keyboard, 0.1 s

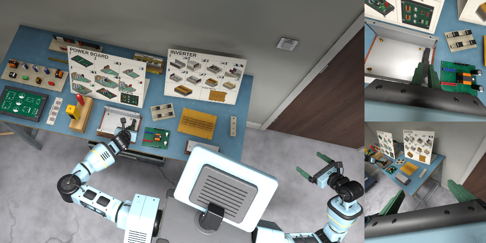R 642 1360 318, -45 57 68, 83 -1 56, 110. L -176 1663 559, 13 80 59, 98 -1 -21, 14. Base. Camera 1738, 6 94 34, 100 -6 0

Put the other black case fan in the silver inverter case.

L> f1 x14
